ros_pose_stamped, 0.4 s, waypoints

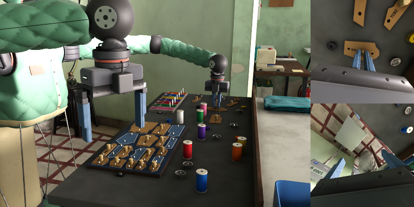R 842 -541 1042, 0 0 -100, 45 89 0, 110. L 812 450 824, 0 0 -100, 100 0 0, 11. Camera 1152 -1035 1250, -40 88 -27, 91 41 -1
right_pose: {position: {x: 0.8416, y: -0.5410, z: 1.0418}, orientation: {x: -0.233, y: -0.973, z: 0.000, w: 0.002}}
right_gripper: {position: 0.1096}
left_pose: {position: {x: 0.8115, y: 0.4498, z: 0.8245}, orientation: {x: -0.706, y: -0.708, z: 0.001, w: 0.001}}
left_gripper: {position: 0.0113}

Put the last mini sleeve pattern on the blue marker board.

right_pose: {position: {x: 0.8417, y: -0.5409, z: 1.0417}, orientation: {x: -0.233, y: -0.973, z: 0.000, w: 0.002}}
left_pose: {position: {x: 0.8103, y: 0.4456, z: 0.8701}, orientation: {x: -0.709, y: -0.705, z: 0.001, w: 0.000}}
left_gripper: {position: 0.0005}
